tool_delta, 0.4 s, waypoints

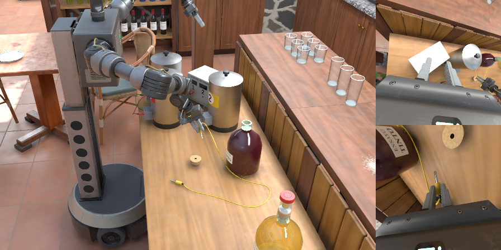R 57 1042 1510, 45 89 6, -89 45 5, 14. L 78 722 2054, 58 79 -20, -3 -22 -97, 34. Base. Camera 1180, 0 56 83, 100 0 0

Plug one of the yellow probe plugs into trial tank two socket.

R452510499507491447487 L501501499500500500500 B500500500
